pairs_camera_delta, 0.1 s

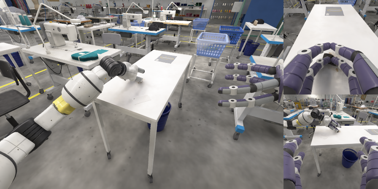R 379 -52 564, -79 -7 60, 54 -53 65, 202, tips 29 -117 235, 29 116 235, -29 116 235, -29 -116 235. L -28 -152 981, 41 -1 91, 88 28 -39, 0, tips 29 8 235, 29 -10 236, -29 -11 236, -29 14 235. Camera 1265, 0 -81 -59

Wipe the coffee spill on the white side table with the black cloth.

R: position x=+0 y=+0 z=+0 | L: position x=+12 y=-8 z=+13 rotation rx=+0.0 ry=-0.2 rz=+0.0 thumb thumb_x=+0 thumb_y=-30 thumb_z=-16 index index_x=+0 index_y=+46 index_z=-27 middle middle_x=+0 middle_y=+44 middle_z=-25 ring ring_x=+0 ring_y=-44 ring_z=-24
